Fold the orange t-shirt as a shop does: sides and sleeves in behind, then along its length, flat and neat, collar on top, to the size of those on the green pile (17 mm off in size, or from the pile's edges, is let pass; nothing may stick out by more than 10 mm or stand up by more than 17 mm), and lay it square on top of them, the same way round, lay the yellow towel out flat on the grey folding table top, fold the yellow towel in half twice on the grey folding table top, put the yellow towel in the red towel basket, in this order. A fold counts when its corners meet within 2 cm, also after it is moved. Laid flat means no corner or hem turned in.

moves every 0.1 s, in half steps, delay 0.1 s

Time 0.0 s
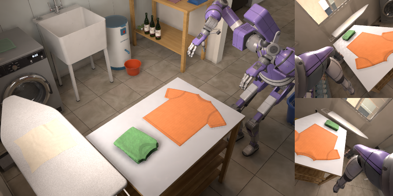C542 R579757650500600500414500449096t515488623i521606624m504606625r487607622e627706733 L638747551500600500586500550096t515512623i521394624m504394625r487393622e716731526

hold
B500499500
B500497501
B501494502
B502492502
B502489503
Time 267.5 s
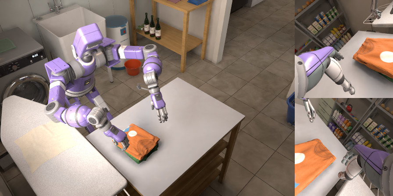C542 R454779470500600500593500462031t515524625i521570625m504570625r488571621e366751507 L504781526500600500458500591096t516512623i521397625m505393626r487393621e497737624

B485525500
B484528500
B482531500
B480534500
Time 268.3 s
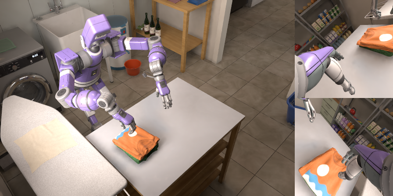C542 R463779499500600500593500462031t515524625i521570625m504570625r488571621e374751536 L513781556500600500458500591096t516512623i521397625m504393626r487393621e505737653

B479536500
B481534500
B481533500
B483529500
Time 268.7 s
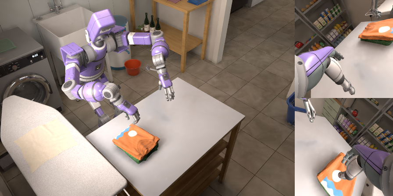C542 R468779517500600500593500462031t515524625i521570625m504570625r488571621e379751553 L518781573500600500458500591096t516512623i521397625m504393626r487393621e510737670

B485526500
B487522500
B489518500
B492514500
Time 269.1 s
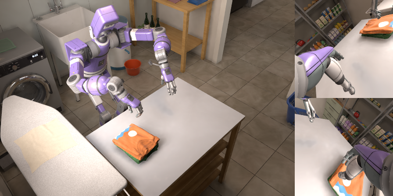C542 R472779530500600500593500462031t515524625i521570625m504570625r488571621e383751566 L521781586500600500458500591096t516512623i521397625m504393626r487393621e514737683

B495509500
hold
hold
hold
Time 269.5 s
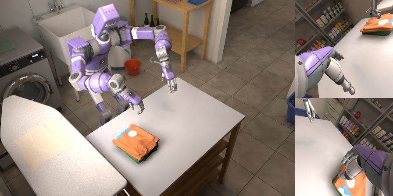C542 R473779535500600500593500462031t515524625i521570625m504570625r488571621e385751571 L523781591500600500458500591096t516512623i521397625m504393626r487393621e515737688

hold
hold
hold
hold
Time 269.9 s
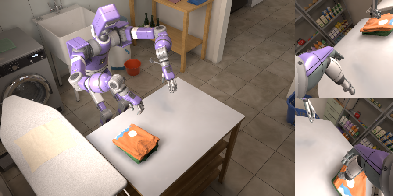C542 R473779534500600500593500462031t515524625i521570625m504570625r488571621e384751571 L523781590500600500458500591096t516512623i521397625m504393626r487393621e515737688

hold
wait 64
R485512519496504492500t500496500i500503500m500504501r500503500 L478508511494498498500t499491501i500503500m500505499r500505500
R470522540491508485500t500491500i500509500m500509501r500509500 L454516522487496494500t499485501i500508500m500510499r500510500
R459526550490510481500t501488500i500512500m500512500r500512500 L443518528485494493500t500484501i500509500m499512500r500513500
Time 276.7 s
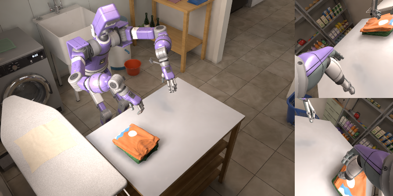C542 R472780536502600499592497461033t514523625i521571625m504571625r488571621e381752570 L521782591501600498457502590096t515510623i521399626m505394625r487394621e516737689

R462526549490510481500 L446518525485494493500t500487500i500507499m499513500r500513500
R465528549491510482500 L449522525485494493500t500494500i500508499m500513500r500513500
R465528552491510482500 L449522525487496494500t500497500i500499500m500501500r500505500
R464528551491510482500 L446520525487496494500t500487499i500505500m500501500r500504500
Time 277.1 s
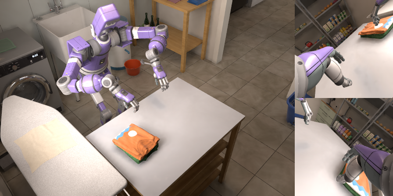C542 R464786546516598489587481455055t515512625i521582625m504582625r488583621e362759571 L509786596507599486454515587067t515492624i521410626m504411625r487411621e518740697

R464528551491510482500 L446518525485494493500t500497500i500503500m500503500r500502500e502512507
R465528549491510482500 L446520525485494493500r500503500e500510500
R465528549491508482500 L449520525488494493500i500504500m500505500
R465528549491508482500 L449520525488494493500t500493500i500504500m500501500
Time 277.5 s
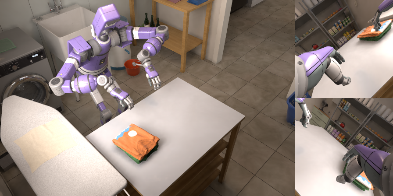C542 R457791557528594480580466450056t515511625i521583625m504583625r488583621e348763575 L498790602513596476451528583058t515487624i521414626m504414625r487415621e519743699

R466530547491510482500 L449524525485496493500t500501500i500501500m500502500
R470534543488508480500 L457532527484498492500i500501500m500501500
R472538537488504477500 L468538526484498492500
R474542535486502476500e467516522 L473542527484498492500e497544495
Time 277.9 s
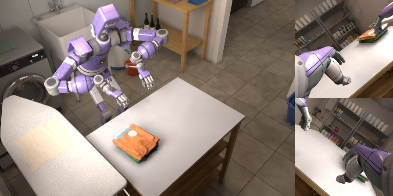C542 R450798567540587471570451449056t515511625i521583625m504583625r488583621e338766580 L487795607520592465451540577056t515487624i521417626m504417625r487416621e519751697

R472542537486502476500 L472544528482498490500e497544495
R474540535486502476500 L473542527481498492500
R475542537485502475500 L471542526481500492500
R475542537485502475500 L470544527482500490500
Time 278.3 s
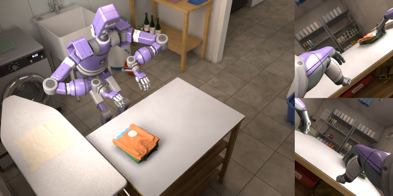C542 R445805574552577463560436453056t515511625i521583625m504583625r488583621e332771584 L482803612525586455453552571057t515489624i521417626m504417625r487416621e518761696

R475542537486502476500 L472542528484498492500
R475542537486502476500 L473542527482498493500
R475542537486502479500 L473544524482498493500
R482540529496504489500 L478544518e480558509
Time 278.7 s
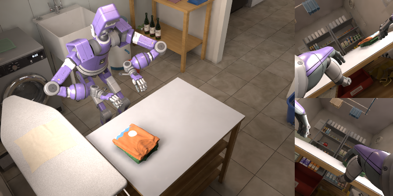C542 R439815583566559454544420460056t515511625i521583625m504583625r488583621e330780590 L475813619531576443456565562057t515489624i521417626m504417625r487416621e514775695

R489544522506508499500 L483546512e481556520
R493544518512510505500 L486544507502500501500e481548523
R495540516513508506500 L488542505503500503500
R495524509 L493526502503500503500
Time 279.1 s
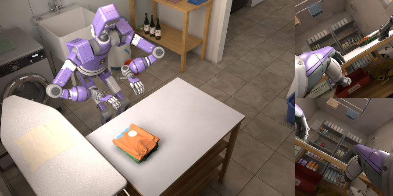C542 R436825588566558452539419456056t515511625i521583625m504583625r488583621e331788593 L471823621533573440456568559057t515489624i521417626m504417625r487416621e510787698

R499506502502502501500 L497508500
R500500500
hold
hold
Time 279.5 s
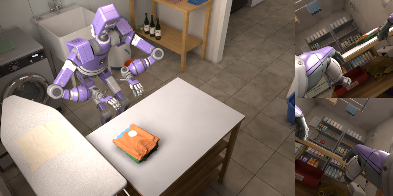C542 R435828589564560452539421453056t515511625i521583625m504583625r488583621e332789594 L470826622532574441456567560057t515489624i521417626m504417625r487416621e509789699

Re492504509
Re483514524
Re477520535
Re476522539
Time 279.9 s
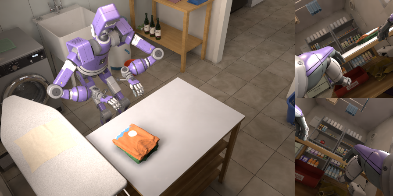C542 R435828589564560452539421453056t515511625i521583625m504583625r488583621e330791597 L470826622532574441456567560057t515489624i521417626m504417625r487416621e509789699

R500500500500500500500e479522542
Re479524548
R500500500e480526553
Re480526559
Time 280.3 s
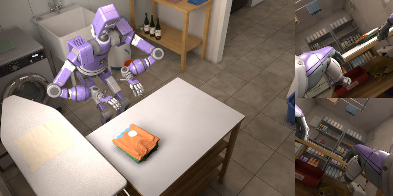C542 R435828589564561452540421453056t515511625i521583625m504583625r488583621e325796606 L470826622532574441456567560057t515489624i521417626m504417625r487416621e509789699

Re483528561
Re487530567
Re492530573
Re496528574
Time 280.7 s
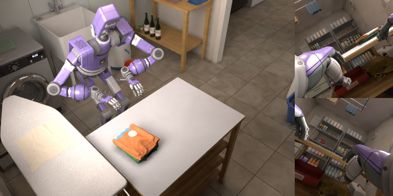C542 R435828589564561452540421453056t515511625i521583625m504583625r488583621e321802620 L470826622532574441456567560057t515489624i521417626m504417625r487416621e509789699

Re499518548
hold
hold
hold
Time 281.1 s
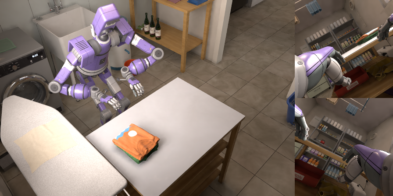C542 R435828589564561452540421453056t515511625i521583625m504583625r488583621e321806630 L470826622532574441456567560057t515489624i521417626m504417625r487416621e509789699

R500504500e501508511 L500504500e496516515
R500514500e502522530 L500514500e487546541
R499524502e504534539 L500524503e480570556
R499534502502500501500e505544541 L500534503e477580556
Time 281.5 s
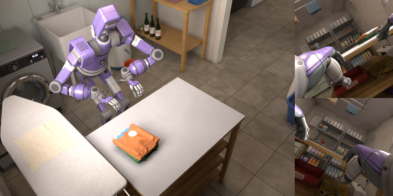C542 R435830589564561452540421453056t515511625i521583625m504583625r488583621e321808633 L470829622532575441455566560057t515489624i521417626m504417625r487416621e507793703

R500542500e508550540 L500542500e473584552
R500552500e512552546 L501552498e467586550
R500554500e513550544 L500554500e467578543
R500544500e510544532 L500544500e475564531
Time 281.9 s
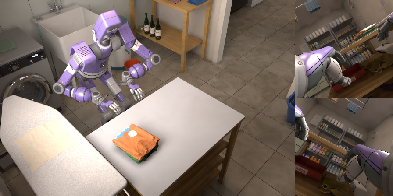C542 R435840589563561453540422452056t515511625i521583625m504583625r488583621e323818642 L470839622532575441455566560057t515489624i521417626m504417625r487416621e501812715

R500538500e508540522 L500538500500500500500e481558523
R500538500e508540522 L500538500e482558522
R500542500e509542523 L500540500e479558522
R502540501e508540519 L500540500e481556520
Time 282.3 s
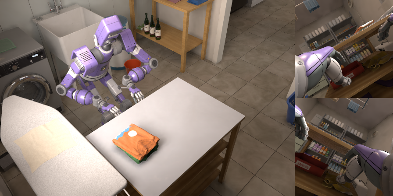C542 R435849589563561453540422452056t515511625i521583625m504583625r488583621e325827648 L470848622532575442455566560057t515489624i521417626m504417625r487416621e496825720

R500540500e510540519 L500542500e479558519
R500538500e507540516 L500540500e480558518
R500540500e509540515 L500538500e479558516
R501540498e509540515 L500538500e478556518
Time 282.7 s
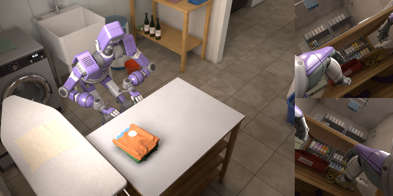C542 R435858589563561453540422452056t515511625i521583625m504583625r488583621e327836652 L470857622532575442455566560057t515489624i521417626m504417625r487416621e492838724

R501542498e507540514 L500542500e476558517
R500542500e505538509 L500544500e473558517
R500538500e502536507 L498540499e473558517
R500538500e502536501 L500538500e470556517
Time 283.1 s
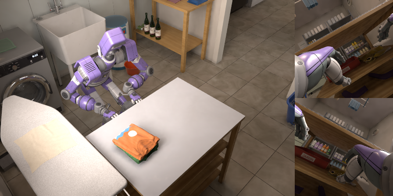C542 R435867589563561453540422452056t515511625i521583625m504583625r488583621e328845655 L470866622532575442455566560057t515489624i521417626m504417625r487416621e487851728

R500540500e500536500 L500538500e468556517
R500538500e498534496 L500536500e461558520
R500532500e497534495 L500532500e455558520
R500522500498500499500e497530497 L500522500e455552517
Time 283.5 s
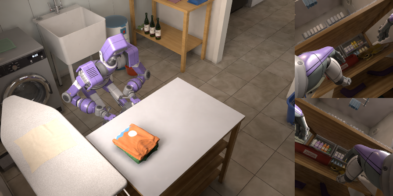C542 R435876589563561453540422452056t515511625i521583625m504583625r488583621e328853655 L470874622531575442455566561057t515489624i521417626m504417625r487416621e479863732

R500512500e497518497 L500512500498500499500e452536518
R500502500e498504496 Le463514514
R500500500 L500500500
hold
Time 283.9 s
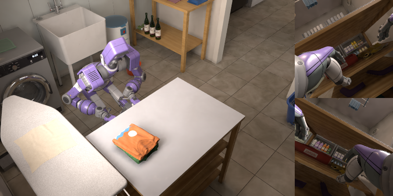C542 R435878589564561452540421453056t515511625i521583625m504583625r488583621e328857654 L470876622532574441456567560057t515489624i521417626m504417625r487416621e470871735

hold
L500502500
R500502487502502501500t500506500i500495500m500495500r500495500e500504490 L500502490502500501500t500495500i500505500m500505500r500505500
R499502463506504505500e499506460 L504504470507500501500
R499504445511506509500i500495500m500495500r500495500e489502419 L506506451510502500500t500495500i500505500m500505500r500505500
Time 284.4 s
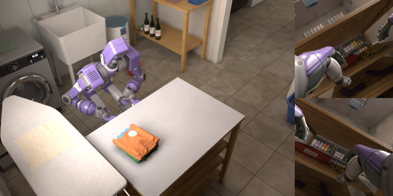C542 R435878588563561452540422452054t515512625i521582625m504582625r488582621e328857653 L470876621532574441456566560055t515488624i521419626m504418625r487418621e470871735

R498504439514506511500t500504499m500499500 L506506445513502500500i500502500m500501500r500503500
R498506436514506511500t499500500m500499500r500499500 L507506444513502500500t501491499i500505499m500502499
R498504436512508510500t500503500i500497500m500499500r500499500 L507506444513502500500t500501500i500501500m500501500
R498504439511508512500t500499500i500499500 L507506447512502502500t500501500
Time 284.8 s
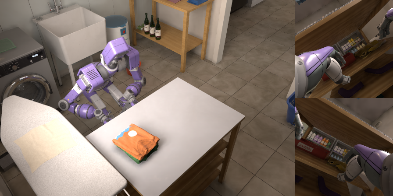C542 R435879575556570455543429444044t515518624i521577625m504577625r488577621e325856632 L472878610531579448456561566043t515482624i521424625m504423625r487423621e470875721

R499504438511508512500 L506504445512504502500
R498504436512508510500 L506504445513504500500
R497504438512508510500 L506506448513502500500e509498435
R497504446511506509500 L504504454510502500500
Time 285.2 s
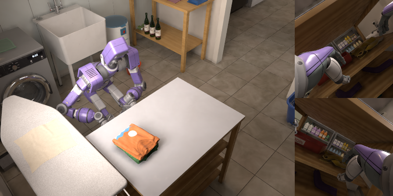C542 R434880562548578459545438435043t515517624i521576625m504576625r488577621e327852615 L473879598530584455458554573044t515483624i521424626m504423625r487423621e471877706

R500502472 L502502476
R501500493502502501500
L502500501
hold
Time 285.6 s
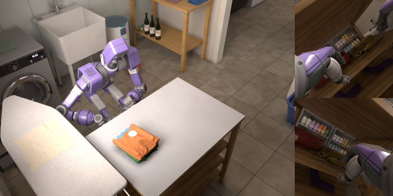C542 R433881554543581462545443431044t515517624i521576625m504576625r488577621e328849607 L474880592529586459458550576044t515483624i521424626m504423625r487423621e472876699

hold
R501502480503500503500 L503502484503500500500
R500502459505502507500 L508504468507502501500
R502502447506504508500e512474450 L509502461509502502500
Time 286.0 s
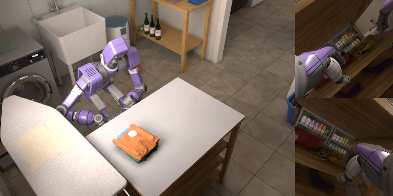C542 R434881553543582462545444430044t515517624i521576625m504576625r488577621e328848605 L474880591529586459458550576044t515483624i521424626m504423625r487423621e472876698

R501500449506504508500 L508502462507502501500
R499500450506504508500 L509502464507504501500
R499502450508504506500 L509502464507504501500
R501500449508504506500 L508502462507502501500
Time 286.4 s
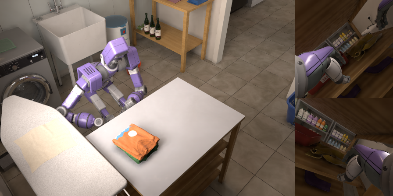C542 R434881542537586465547451427044t515517624i521576625m504576625r488577621e332843596 L476881583528589464460545580044t515483624i521424626m504423625r487423621e473874688

R502502450506504508500 L508502462507502501500
R501500449506504508500 L508502462507504501500e512484460
R499500450506504508500 L509502464507504501500e512482463
R499500450506504508500 L509502464507502501500e506482464
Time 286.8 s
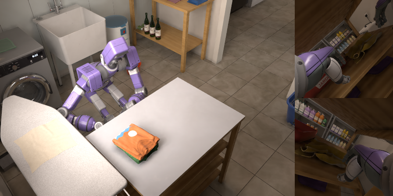C542 R434882531531590469547458422044t515517624i521576625m504576625r488577621e336840589 L478881575527591469461540583044t515483624i521424626m504423625r487423621e474871680

R501500452508504506500 L508502465507502501500
R502502473505502504500 L504502480
R500500490
L500498500
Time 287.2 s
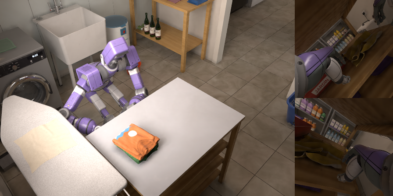C542 R433882522526593473547464419044t515517624i521576625m504576625r488577621e340838584 L479882568526593473462536585044t515483624i521424626m504423625r487423621e475868673

hold
hold
L502506491506502505500
L505514481512504510500
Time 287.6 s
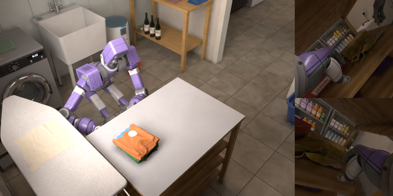C542 R433882522526593473547463420044t515517624i521576625m504576625r488577621e340838584 L479882568525593473462535586044t515483624i521424626m504423625r487423621e475868673

L506516477513504513500
L505516478513506513500e518476471
L504514480514506511500e531468471
L506514479514504511500e531464468
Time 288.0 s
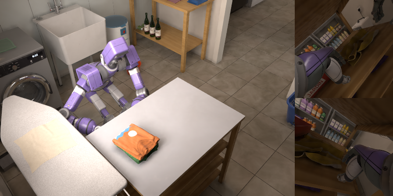C542 R433882522526593473547463420044t515517624i521576625m504576625r488577621e340838584 L480885563516597482463523590044t515483624i521424626m504423625r487423621e477864667

L506516479514504511500e528464469
L505516478514504511500e523464469
L505514481510504510500e516470474
L504514485506504508500e510478482
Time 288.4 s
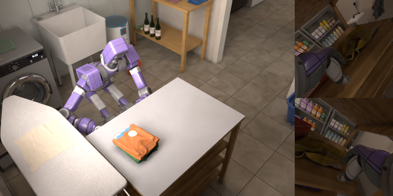C542 R433882522526593473547463419044t515517624i521576625m504576625r488577621e340838584 L481889559507599492464510593044t515483624i521424626m504423625r487423621e483856660

L503516487508504506500e507480482
L503518487508504506500e505478481
L504518485506502505500e504480483
L506516487505502507500e502480481
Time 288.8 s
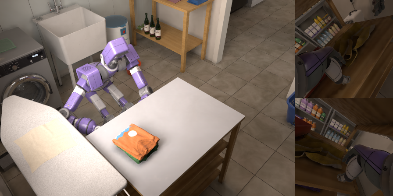C542 R433882522526593473547463420044t515517624i521576625m504576625r488577621e340838584 L482893556502600498466503594044t515483624i521424626m504423625r487423621e485851655

L504514493e503486490
L500508497e504490495
L500508500e507494498
L501508498e507494498
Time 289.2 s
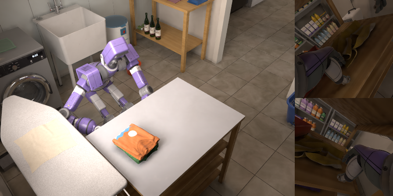C542 R433882522526593473547463420044t515517624i521576625m504576625r488577621e340838584 L482895555500600500467500594044t515483624i521424626m504423625r487423621e485847653

L501510498e505494497
L500508500e504494498
Le503498500
hold
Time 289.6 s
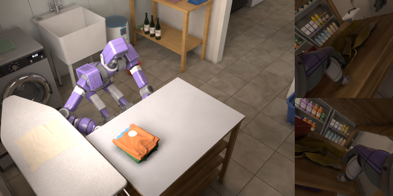C542 R433882522526593473547463420044t515517624i521576625m504576625r488577621e340838584 L482897555500600499467501594044t515483624i521425625m504423625r487423621e487846653

hold
Li501499500
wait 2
L500504503i500498500
L498504506e509496502
L498506509e513494503
L498506509e512496505
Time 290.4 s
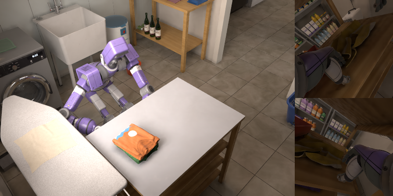C542 R433882522526593473547463420044t515517624i521576625m504576625r488577621e340838584 L482897555500600499467501594045t515483624i521423625m504423625r487423621e488845653

L498506512i500501500
L499506517503500500500i500503500
L499506520
L498506519i500504500
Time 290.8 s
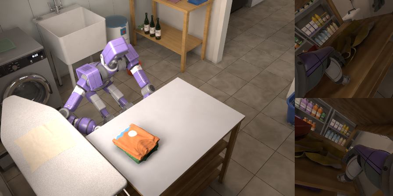C542 R433882522526593473547463420044t515517624i521576625m504576625r488577621e340838584 L482897557500600499467501594046t515483624i521421625m504423625r487423621e490845655

L498506519i500504500
L496506520i500504500
L496506520
L498506519i500503500
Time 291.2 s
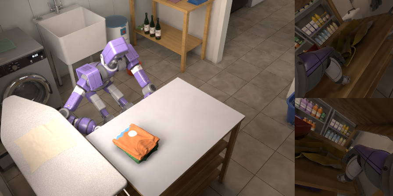C542 R433882522526593473547463420044t515517624i521576625m504576625r488577621e340838584 L481897561500600499467501594044t515483624i521423625m504423625r487423621e492847658

L499506520i500503500
L498506519
L498506519
L498506519
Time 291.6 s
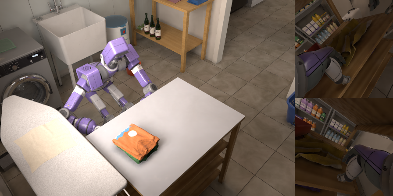C542 R433882522526593473547463420044t515517624i521576625m504576625r488577621e340838584 L481897564500600499467501594044t515483624i521424625m504423625r487423621e494849661

hold
hold
Li499502500
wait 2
L502502501
L501496498
